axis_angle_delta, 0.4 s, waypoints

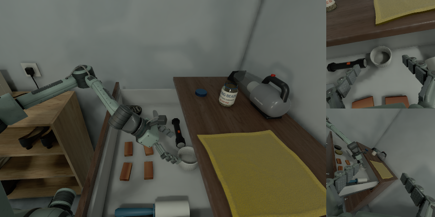R 451 -216 375, 70 71 -7, 66 -61 44, 116. L 707 170 99, 75 4 -66, 6 -100 2, 116. Camera 605 -241 582, 9 80 -59, 100 -9 4

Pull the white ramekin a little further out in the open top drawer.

right position: 0.0 0.0 0.0
left position: 0.2 0.3 -0.4; rotation: 1.00 0.07 0.00 1.0
